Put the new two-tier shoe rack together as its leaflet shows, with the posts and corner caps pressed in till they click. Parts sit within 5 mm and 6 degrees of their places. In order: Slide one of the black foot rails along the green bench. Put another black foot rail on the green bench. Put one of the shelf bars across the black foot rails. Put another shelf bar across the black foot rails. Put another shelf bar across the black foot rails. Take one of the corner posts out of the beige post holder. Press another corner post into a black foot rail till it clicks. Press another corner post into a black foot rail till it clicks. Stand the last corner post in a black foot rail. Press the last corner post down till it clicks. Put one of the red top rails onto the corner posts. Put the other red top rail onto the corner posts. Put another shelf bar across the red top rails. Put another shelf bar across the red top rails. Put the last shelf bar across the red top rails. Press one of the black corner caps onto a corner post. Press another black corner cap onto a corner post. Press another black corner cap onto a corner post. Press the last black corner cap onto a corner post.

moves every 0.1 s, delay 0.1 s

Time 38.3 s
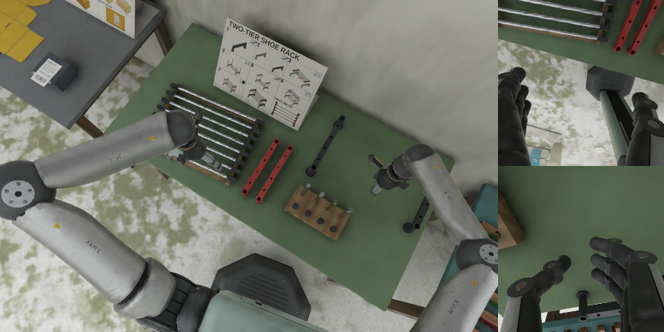C573 R611782318500600500571500571023t500478645i523519646m500519647r477520647e625685250 L459725324500600500593500464126t500576645i523426647m500426647r477426647e404628278

R495499500500505500500
R498499499500502500500
hold
hold
R501499498
hold
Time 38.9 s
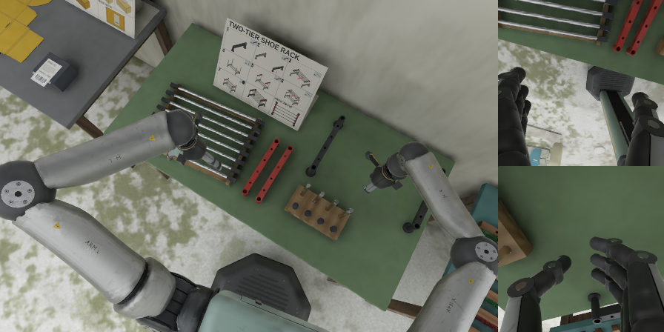C573 R608782319500600500577500564023t500478645i523519646m500519647r477520647e623686251 L459725324500600500593500464126t500576645i523426647m500426647r477426647e404627278

R501499499
R502499499
hold
hold
hold
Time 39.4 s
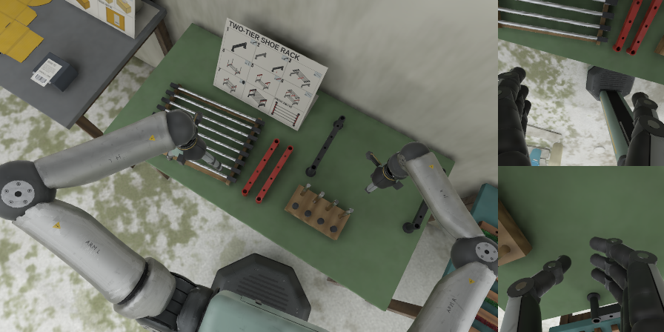C573 R609782318500600500577500564023t500478645i523519646m500519647r477520647e623686251 L459725324500600500593500464126t500576645i523426647m500426647r477426647e404627278

B501502502
B505509509
B511519518
B517530528
B522539536
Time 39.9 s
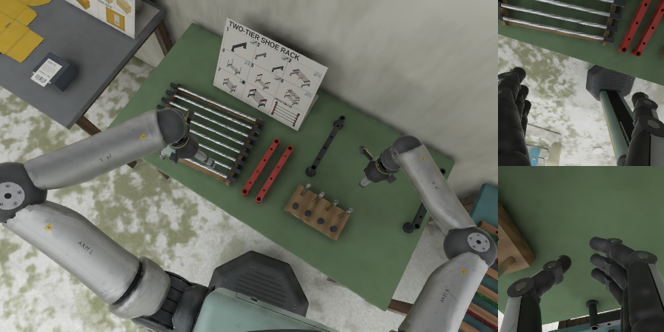C573 R601782326499600501575500567023t500478645i523519646m500519647r477520647e619686258 L451724326499600500594501467126t500576645i523426647m500426647r477426647e399627279

B526547544
B528551548
B531556553
B531557554
B530557554
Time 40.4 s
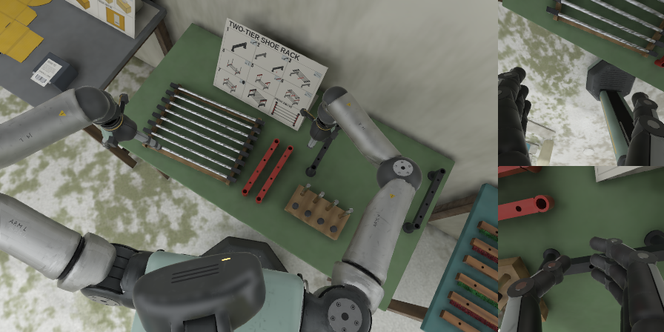C573 R554782365499600500561500579023t500478645i523519646m500519647r477520647e587686297 L406725338500600500599500484126t500576645i523426647m500426647r477426647e366627282

B529555552
B527550547
B525546543
B521538536
B516528527
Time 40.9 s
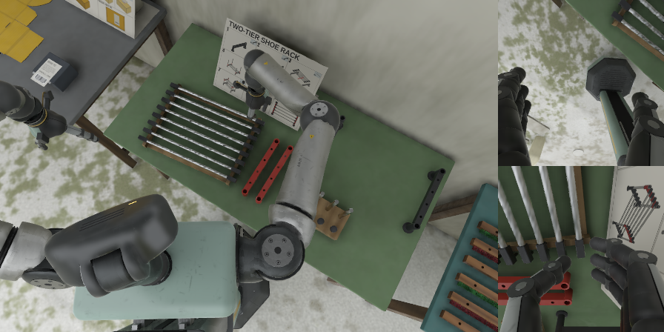C573 R499782394500600500546500589023t500478645i523519646m500519647r477520647e543686335 L358725341500600500600500502126t500576645i523426647m500426647r477426647e329628277

B511518518
B505509509
hold
hold
hold
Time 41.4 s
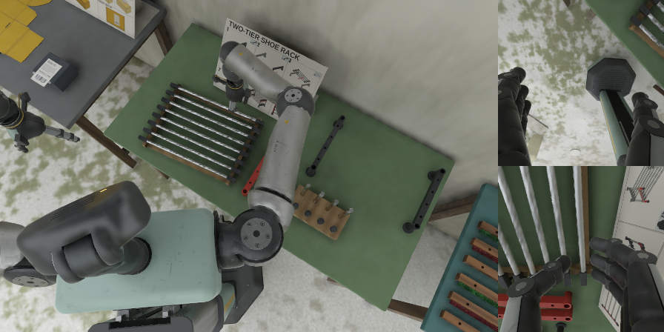C573 R486782399500600500542500591023t500478645i523519646m500519647r477520647e528686344 L348725340500600500600500507126t500576645i523426647m500426647r477426647e318627275

hold
hold
hold
hold
hold
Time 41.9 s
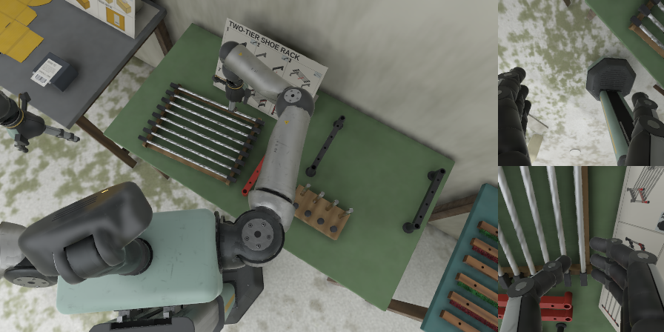C573 R485782400500600500542500591023t500478645i523519646m500519647r477520647e528686345 L347725340500600500600500507126t500576645i523426647m500426647r477426647e318627275

hold
R490503504
R479507509
R468511513500501500500
R464513516
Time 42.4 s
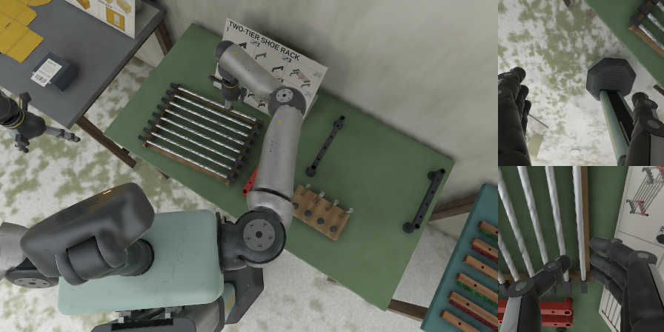C573 R478785403499600499543501590023t500478645i523519646m500519647r477520647e517689347 L348725340500600500600500507126t500576645i523426647m500426647r477426647e318627275

R463513516
R467512515501501500500
R477512510
R489511505
R498507500
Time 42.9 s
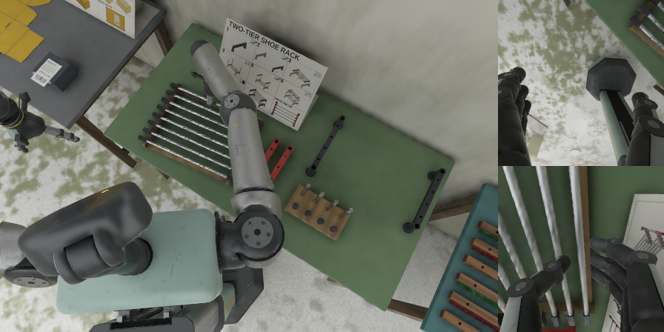C573 R463793410500600499544501590023t500478645i523519646m500519647r477520647e487696345 L347725340500600500600500507126t500576645i523426647m500426647r477426647e318627275

hold
hold
hold
R501499497
hold
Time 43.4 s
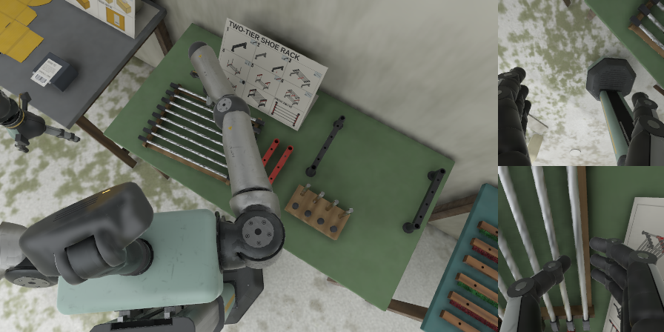C573 R463794411500600499544501590023t500478645i523519646m500519647r477520647e486697345 L347725340500600500600500507126t500576645i523426647m500426647r477426647e318627275

R501503497
R501510497501500501500
R501515497e489512494
R502515498
R500511498t500504500i500497500m500497500r500496500
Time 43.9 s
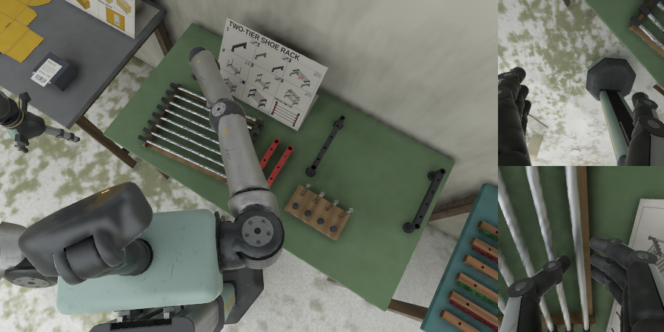C573 R463800411499600500544501590023t500478645i523519646m500519647r477520647e481701343 L347725340500600500600500507126t500576645i523426647m500426647r477426647e318627275

R500505497t500505500i500494500m500495500r500495500
Rt500505500i500496500r500495500
R502499497t500505500i500496500m500495500r500495500
Rt500505500i500496500m500495500r500495500
Rt500505500i500496500
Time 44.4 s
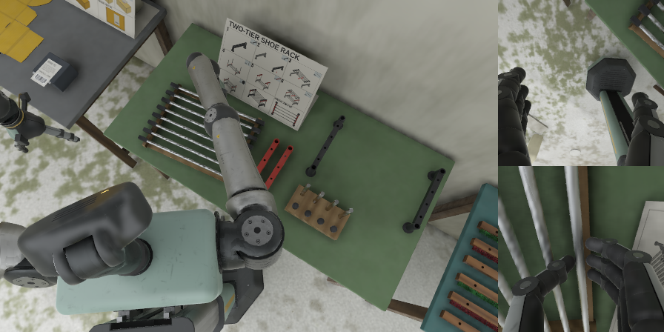C573 R462802411499600500544500590012t500484645i523514646m500514647r477514647e479703342 L347725340500600500600500507126t500576645i523426647m500426647r477426647e318627275

Rt500505498i500499500m500498499r500497499
Rt500514493i500495498m500493497r500493497
Rt500521489i500491496m500490495r500489495
Rt500517491m500491496r500491496
Rt500517492i500491496m500490496r500490496
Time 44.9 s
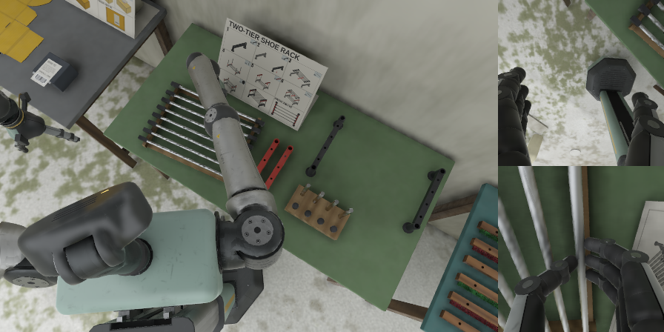C573 R462802411499600500544500590006t500488644i523512646m500512646r477511646e479703342 L347725340500600500600500507126t500576645i523426647m500426647r477426647e318627275

Rt500518492i500490496m500489496
R502496497t500518491r500489496
R503485496e514489508
R503473496e529478513
R506466496r500490496e537474514
R512468493e537476511
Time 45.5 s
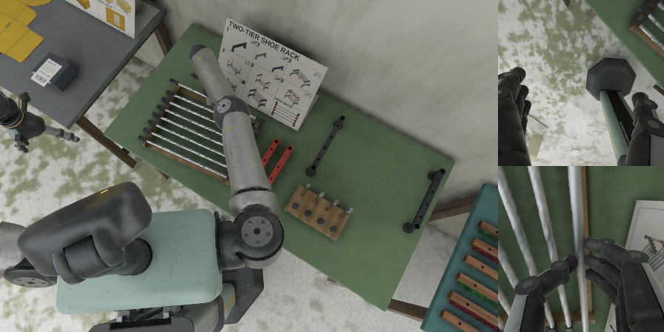C573 R463794411499600501544500590006t500487644i523512646m500511646r477511646e487698345 L347725340500600500600500507126t500576645i523426647m500426647r477426647e318627275

R525475489499501500500t500517492m500490496e544481506
R537482484e554486502
R546488481e558490498
R551490480499501501500e557492493
R553491480i500491496e554493489
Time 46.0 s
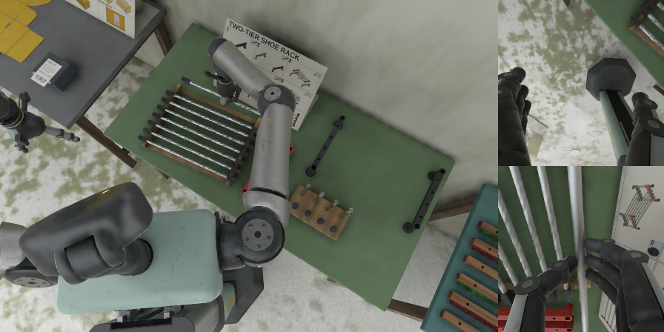C573 R483783403499600501545500589006t500487644i523512646m500511646r477511646e523686346 L347725340500600500600500507126t500576645i523426647m500426647r477426647e318628275

R553491481r500491496
R552492481499501500500
R552491481i500491497
R552491482500501500500
R552491482500501500500e537492477
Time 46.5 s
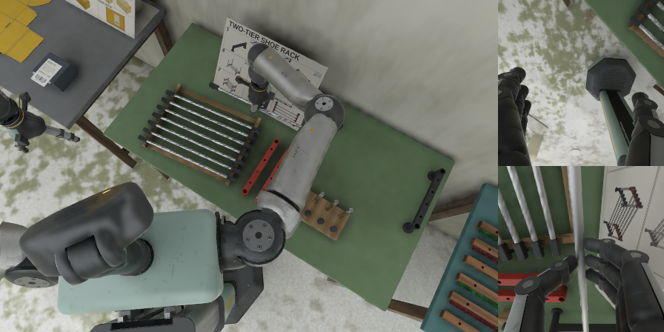C573 R508779395499600501547500588006t500487644i523512646m500511646r477511646e545684337 L347725340500600500600500507126t500576645i523426647m500426647r477426647e318628275

R554491481e535490475
R552491481499501500500
R551491481
R553490481500501500500
R552491482500501500500
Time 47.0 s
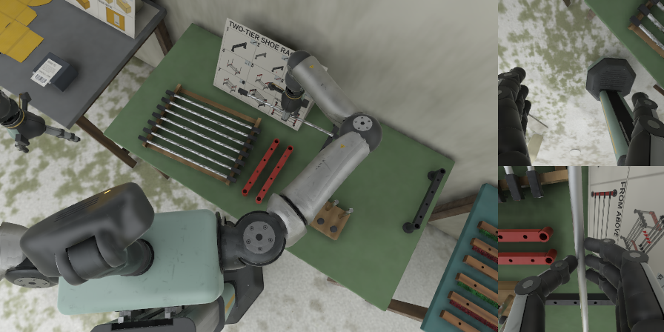C573 R537774384499600500548500588006t500487644i523512646m500511646r477511646e565680323 L348725340500600500600500507126t500576645i523426647m500426647r477426647e318627275

R551491482500501500500
R551491482500501500500
R552491481t500516493
R551491482500501499500
R550490482e511495480 Le501500503
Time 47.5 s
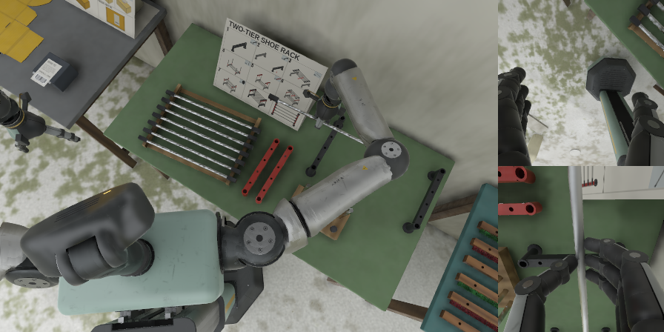C573 R568770374499600501550500587006t500487644i523512646m500511646r477511646e579679304 L348725340500600500600500507126t500576645i523426647m500426647r477426647e318627275

R551490482500502500500e510494481
R552490482
R552492481
R551494481500501499500
R550499482
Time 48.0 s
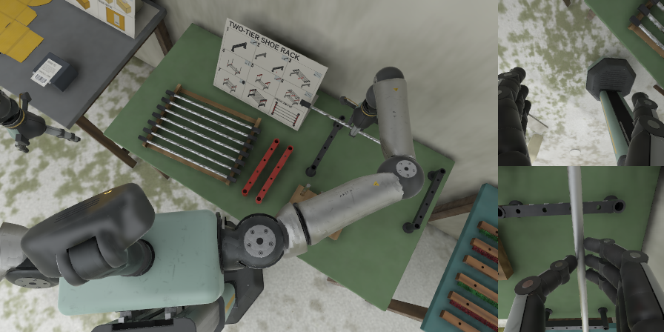C573 R594766365498600501551500586006t500487644i523512646m500511646r477511646e583677295 L348725340500600500600500507126t500576645i523426647m500426647r477426647e318628275

R550506482500501499500
R547515483
R545523484500501499500
R543527485
R538526486500501499500t500515494m500491497r500492497
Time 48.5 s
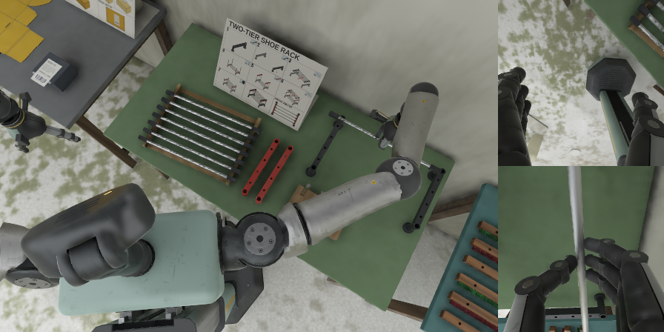C573 R620774355499600501553500585006t500487644i523512646m500511646r477511646e583680295 L348725340500600500600500507126t500576645i523426647m500426647r477426647e318628275

R525523491
R511520495
R503511497t500515493i500492497
Rt500514494i500493497m500492497
R499498499t500513494r500493497
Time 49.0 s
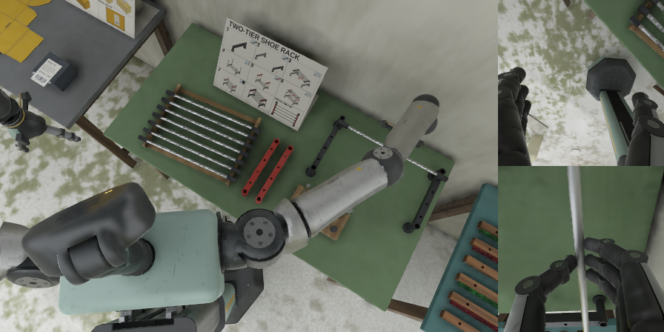C573 R630785352499600500554500584006t500487645i523512646m500511646r477511646e578688304 L348725340500600500600500507126t500576645i523426647m500426647r477426647e318628275

Rm500493497
hold
R498500500t500512494
R497501502500499501500e495501509
R496502502e494504510
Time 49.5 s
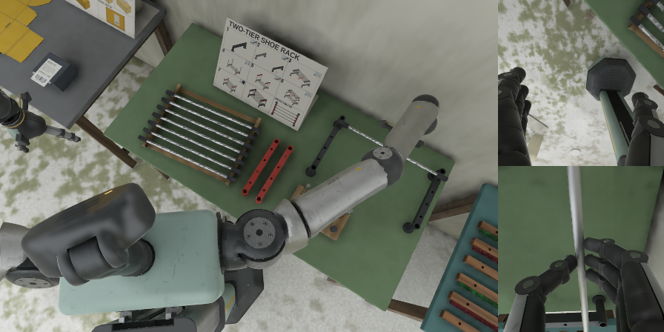C573 R630785352499600500554500584007t500487645i523512646m500511646r477511646e578688305 L348725340500600500600500507126t500576645i523426647m500426647r477426647e318628275

R497502501t500514494m500492497e495506509
R498503499t500515493i500492497r500492497e496506506
R498503499500500500500t500516493m500491497e497504504
R499503498e497505504
R499503498m500491496e498504504
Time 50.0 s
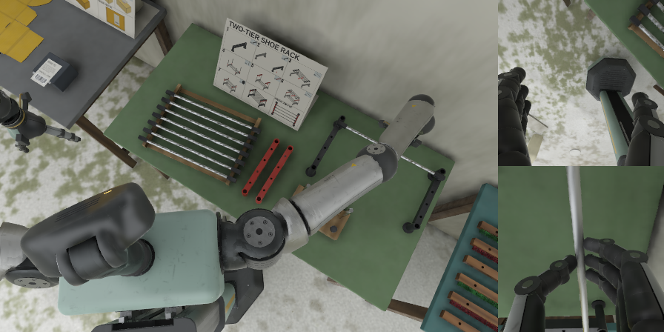C573 R629788353498600500553501585006t500487645i523511646m500511646r477511646e576690307 L348725340500600500600500507126t500576645i523426647m500426647r477426647e318628275

R499504499e497504504
R499504499e497504504
R499503499
R498503498
R498504499
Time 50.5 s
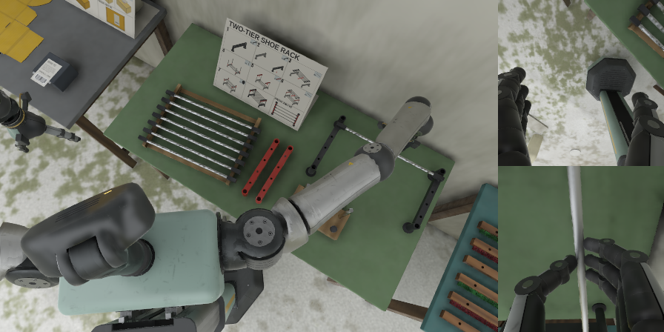C573 R629790353498600500553501585006t500487644i523511646m500511646r477511646e575692309 L348725340500600500600500507126t500576645i523426647m500426647r477426647e318628275

R499504499
R499503499
R499498499
hold
hold
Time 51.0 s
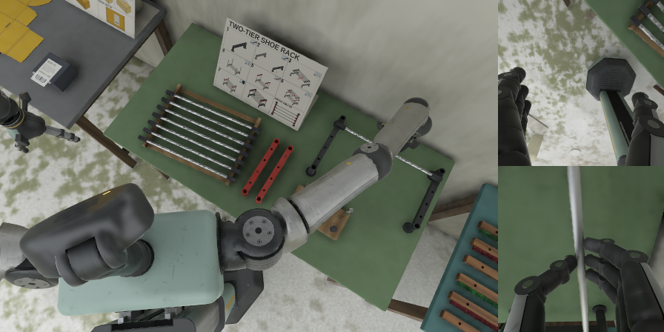C573 R629792353498600500553501585006t500487645i523511646m500511646r477511646e574693309 L348725340500600500600500507126t500576645i523426647m500426647r477426647e318628275

hold
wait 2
R499498498t500511496i500494498m500494498r500494498
Rt500503499i500498500m500498500r500498500
Rt500499500i500501500m500501500r500501500
R498498499
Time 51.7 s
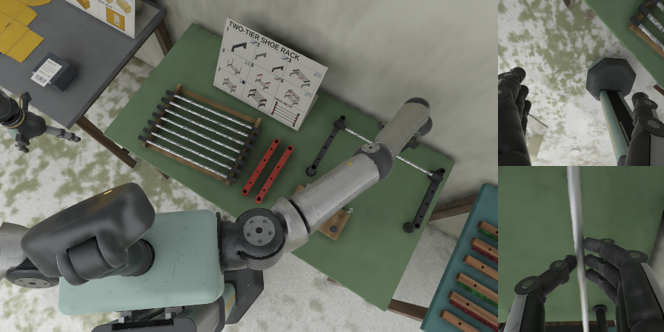C573 R629792353498600500553501585009t500485645i523512646m500512647r477512647e574693309 L348725340500600500600500507126t500576645i523426647m500426647r477426647e318628275

Rt500500499i500501499m500501499r500501499
R498496499t500499500i500501500r500501500
R498486499t500497500i500503500m500503500r500503500
R495476499t500493500i500507500m500507500r500507500
R486475501m500507500r500507500
R476479504t500499500i500501500m500501500r500502500
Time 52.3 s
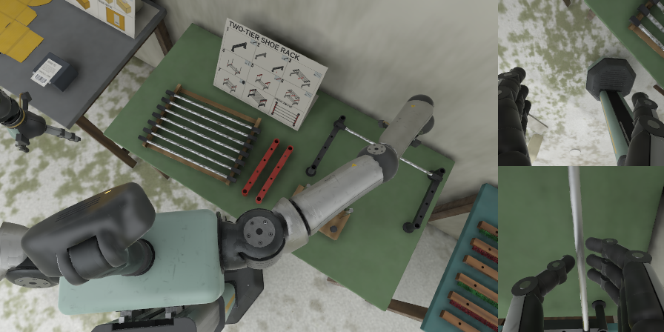C573 R628787354498600500553501585015t500482645i523516646m500515646r477515646e577689306 L348725340500600500600500507126t500576645i523426647m500426647r477426647e318628275

R463488508500499501500t500499500i500501501m500501501r500501500
R451495511r500501500
R446498512499499500500m500501500
R445498513
R447498513500499500500
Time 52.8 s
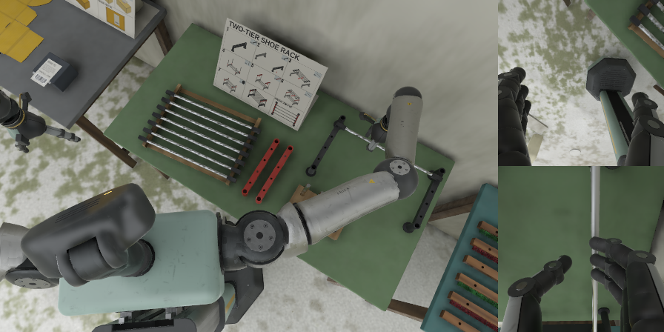C573 R608781359498600500552501586022t500479645i523519647m500519647r477519646e583683296 L348725340500600500600500507126t500576645i523426647m500426647r477426647e318628275

R446499513e497498508
R446499513500499501500e494497512
R447499513e493500516
R447501513500499500500e490501517
R446503513e488501521
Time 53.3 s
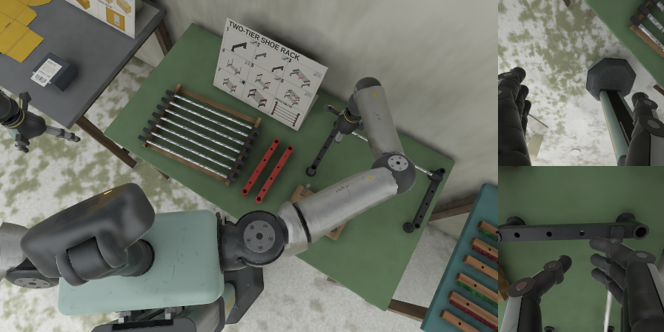C573 R576781368499600500550501586022t500479645i523519647m500519646r477520646e580682301 L348725340500600500600500507126t500576645i523426647m500426647r477426647e318628275

R446504513500499500500
R448505513
R448504513500499501500
R448505513
R448505513501499500500
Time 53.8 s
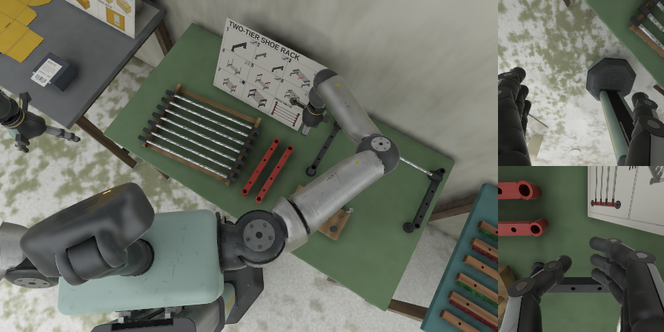C573 R547783376498600499549501587022t500479645i523519647m500519646r477520646e571685315 L348725340500600500600500507126t500576645i523426647m500426647r477426647e318628275

R448505512e474505529
R448505513500499500500e470504530
R448505514500499500500e468505528
R447505513501499500500e465507529
R447504513501499500500
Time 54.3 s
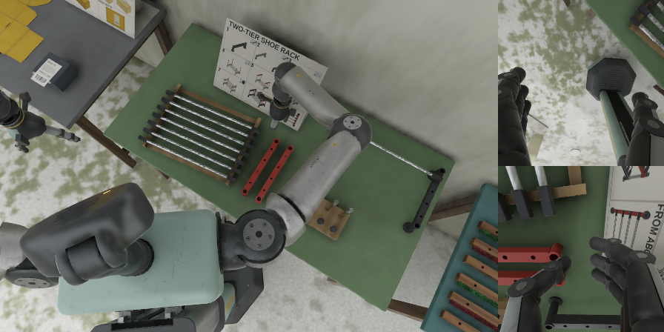C573 R522786384499600499548501588022t500479645i523519647m500519646r477520646e559687327 L348725340500600500600500507126t500576645i523426647m500426647r477426647e318628275

R449504513500499500500
R449505513500499500500
R448506513501499500500
R448505513501499500500
R448504513e448504517
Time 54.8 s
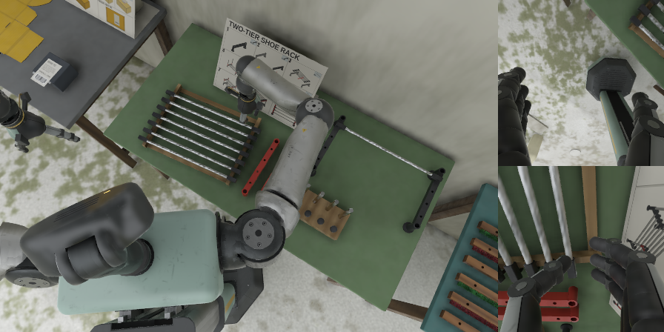C573 R493790392499600500546501589022t500479645i523519647m500519646r477520646e538691340 L347725340500600500600500507126t500576645i523426647m500426647r477426647e318628275

R449504513500499500500
R449504513501498500500
R452505511
R462503510
R473501507
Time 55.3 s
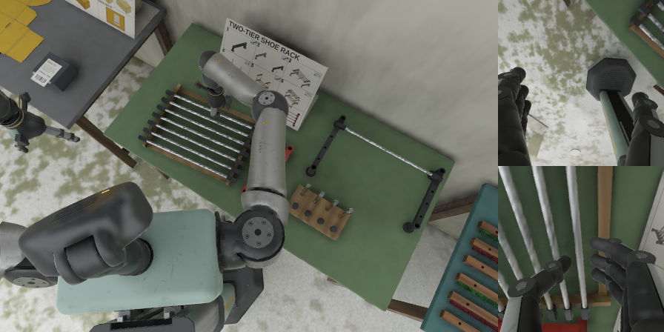C573 R465793399499600499544501590022t500479645i523519647m500519646r477520646e509694347 L347725340500600500600500507126t500576645i523426647m500426647r477426647e318627275

R487500503
hold
hold
hold
R502507500
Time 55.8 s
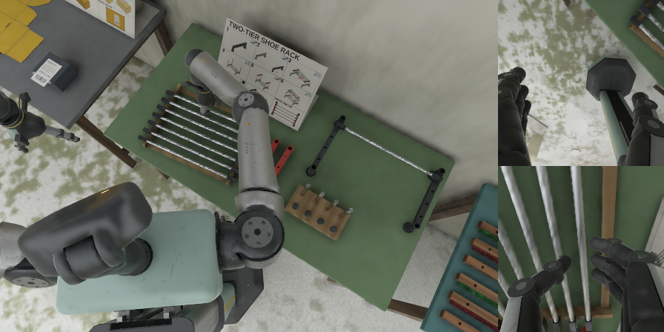C573 R458793402499600500544501590022t500479645i523519647m500519646r477520646e499695347 L347725340500600500600500507126t500576645i523426647m500426647r477426647e318627275

R503514501500499500500
R503517500
R502515500t500502500i500498500m500499500r500499500
R501510499t500505500i500495500m500496500r500495500
R501504498t500505500i500495500
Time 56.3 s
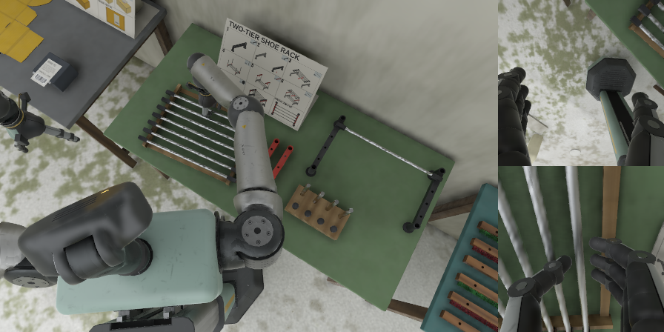C573 R458800403499600499544501590022t500479645i523519647m500519646r477520646e495699346 L347725340500600500600500507126t500576645i523426647m500426647r477426647e318627275

Rt500505500i500494500m500495500r500495500
Rt500505500i500495500m500495500r500495500
R502499499t500505500m500495500r500495500
Rt500505498i500497499m500498499r500498499
Rt500515493i500492496m500494497r500494497
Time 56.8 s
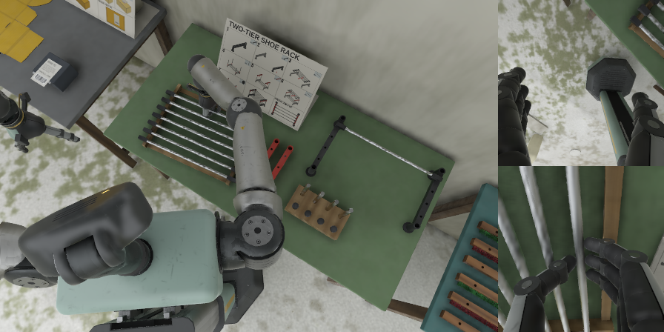C573 R458802403499600500544501590010t500485645i523512647m500513647r477513647e495700346 L347725340500600500600500507126t500576645i523426647m500426647r477426647e318627275

Rt500521488i500488494m500491495r500490495
Rt500518490i500490495m500492496r500491496
Rt500519491i500489496m500491497r500490497
Rt500521489i500487495m500489496r500488495
Rt500523488i500486495m500488496r500487495
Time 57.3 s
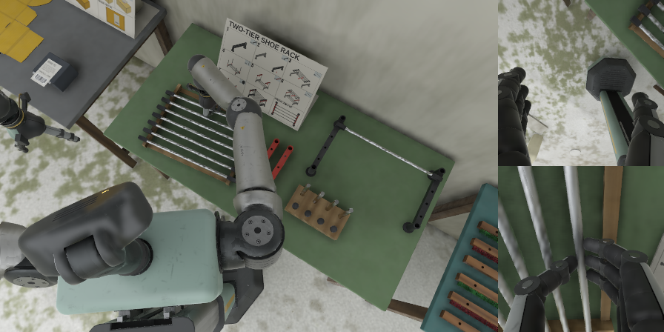C573 R458802403499600500544501590006t500488644i523511646m500512645r477512646e495700345 L347725340500600500600500507126t500576645i523426647m500426647r477426647e318627275

R501498498
Rt500522489i500487495r500488495
R501498498t500521489
R501499498
Rt500520490i500488495m500490496r500489496
hold
R501491498i500489495r500490496
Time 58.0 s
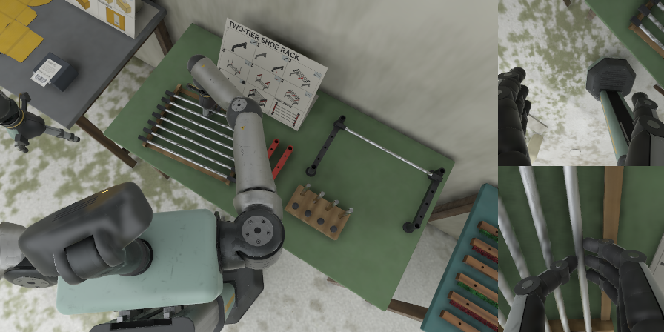C573 R458802403499600500544501590006t500487644i523511646m500511646r477512646e495700346 L347725340500600500600500507126t500576645i523426647m500426647r477426647e318627275

R501477498t500519491m500491496
R504468497e516479505
R507468494
R517473490
R529481483500501500500
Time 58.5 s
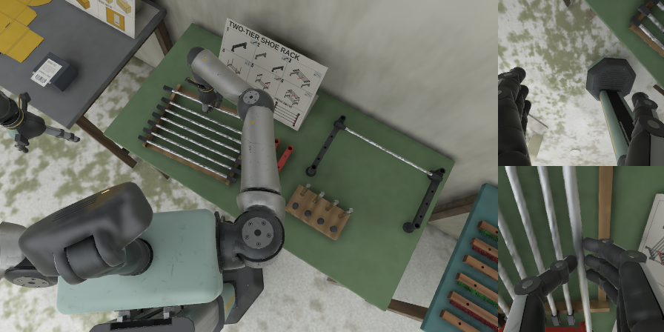C573 R460789401499600500543500590006t500487644i523510646m500511646r477512646e503693347 L347725340500600500600500507126t500576645i523426647m500426647r477426647e318628275

R540487477
R547490473499501501500
R550492473499501501500
R550493472499501500500e551494483
R548493472499501500500e547494480
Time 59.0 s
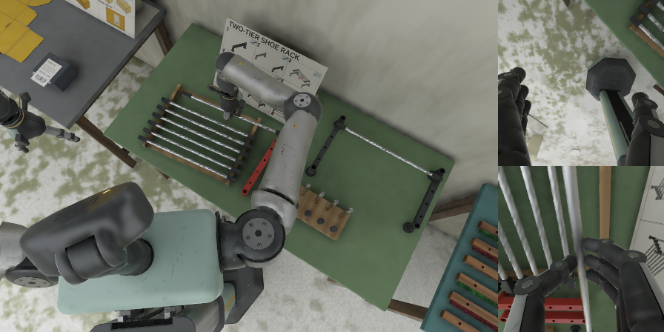C573 R483783389499600501545500589006t500487644i523510646m500511646r477512646e532689343 L348725340500600500600500507126t500576645i523426647m500426647r477426647e318628275

R548493472499501500500e545495477
R549494473499501500500e543494474
R550495473500501500500
R550496472500502500500
R550499471
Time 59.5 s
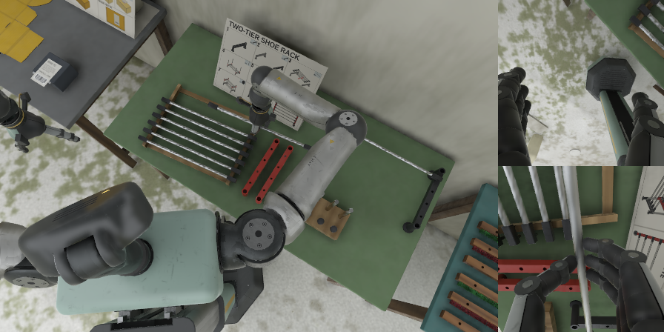C573 R512780372499600501547500588006t500487644i523510646m500511646r477512646e563685324 L348725340500600500600500507126t500576645i523426647m500426647r477426647e318627275

R548500473499501500500
R549500473
R548499473500501500500
R548499472
R549499472500501500500
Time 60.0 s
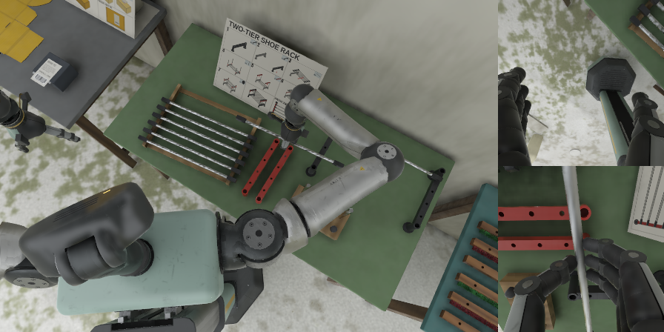C573 R539780357499600501549500587006t500487644i523510646m500511646r477512646e580684301 L348725340500600500600500507126t500576645i523426647m500426647r477426647e318627275

R549499473499501500500
R548500473499501500500
R547500473500501499500
R547499473500502499500
R549499472
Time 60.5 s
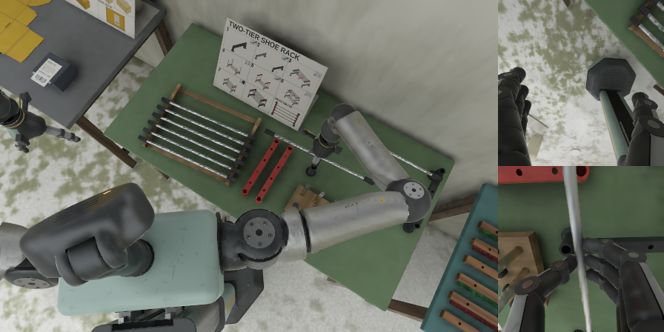C573 R566780342500600500551500586006t500487644i523510646m500511646r477512646e588681278 L348725340500600500600500507126t500576645i523426647m500426647r477426647e318627276

R548499472500501500500e506496465
R547499473e504498467
R548499473500501500500e502499470 Le500502500
R548499473
R548500473500501500500
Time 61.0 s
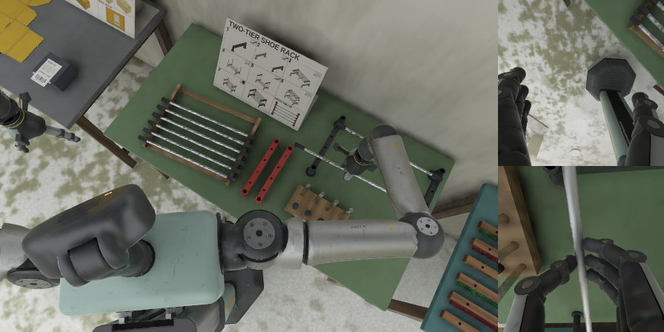C573 R592780328499600500552500585006t500487644i523510646m500511646r477512646e590679261 L348725340500600500600500507126t500576645i523426647m500426647r477426647e318628275

R547501473500502499500
R536504480
R521510487
R508510495
R502505498
